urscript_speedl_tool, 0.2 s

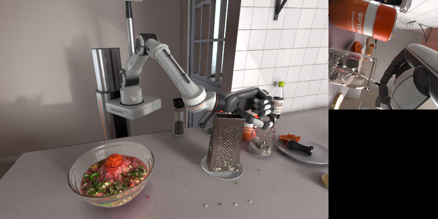R 380 269 537, 69 33 -64, 71 -19 67, 0, tips 24 55 154, 26 77 158, 9 64 89, -15 61 80, -32 59 73. Camera 408, -1 35 93, 100 3 0

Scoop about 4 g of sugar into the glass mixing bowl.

speedl(in_tool([0.000, 0.000, 0.000, 0.00, 0.00, 0.00]), a=5)
rq_move(255)
set_thumb([0.000, -0.025, 0.015])
set_index([-0.001, 0.019, 0.011])
set_middle([0.000, -0.005, 0.016])
set_ring([-0.003, -0.005, 0.014])
set_little([0.007, -0.007, 0.013])
